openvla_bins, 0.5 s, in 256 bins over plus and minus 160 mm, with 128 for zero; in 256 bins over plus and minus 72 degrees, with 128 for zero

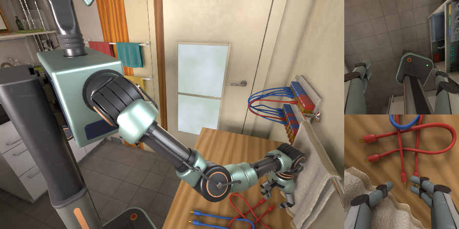R 416 348 702, 6 88 48, -51 -38 77, 36, tips 0 -27 145, 12 26 147, -12 26 147. L -276 176 1135, 2 86 51, 81 29 -52, 126, tips 0 75 145, 12 -74 147, -12 -74 147. Base. Camera 1523, -2 -86 -51

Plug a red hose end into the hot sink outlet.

128 138 134 132 131 131 72 128 128 128 128 128 128 128 128 128 128 128 128 128 128 128 255 128 128 128 128 128 128 128 128 128 128 128 128
